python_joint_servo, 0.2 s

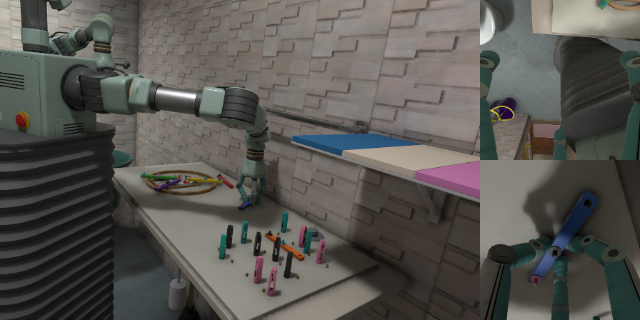R joints 102 84 -122 96 -116 83 -96, 371 -561 870, 0 -3 -100, -10 -99 3, 21, tips 0 -20 147, 17 10 147, -14 9 148. L joints 107 20 -68 120 -110 132 -31, 327 53 1165, 0 0 -100, 0 -100 0, 142, tips 0 82 147, 71 -41 147, -71 -41 147. Torso joints 383. Base. Camera -642 -866 1279, 91 33 -25, 36 -93 10
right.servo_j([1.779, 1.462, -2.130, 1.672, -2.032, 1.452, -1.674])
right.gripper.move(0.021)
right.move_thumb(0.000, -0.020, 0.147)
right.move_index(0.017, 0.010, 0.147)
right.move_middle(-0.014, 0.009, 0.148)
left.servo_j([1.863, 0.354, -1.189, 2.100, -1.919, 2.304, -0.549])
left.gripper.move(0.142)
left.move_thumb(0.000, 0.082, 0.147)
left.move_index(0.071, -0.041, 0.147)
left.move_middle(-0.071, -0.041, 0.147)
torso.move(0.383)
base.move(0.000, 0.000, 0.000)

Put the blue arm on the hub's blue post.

right.servo_j([1.830, 1.465, -2.124, 1.775, -2.211, 1.580, -1.596])
right.gripper.move(0.005)
right.move_thumb(0.000, -0.015, 0.145)
right.move_index(0.012, 0.007, 0.145)
right.move_middle(-0.010, 0.006, 0.146)
left.servo_j([1.863, 0.355, -1.186, 2.104, -1.918, 2.304, -0.546])
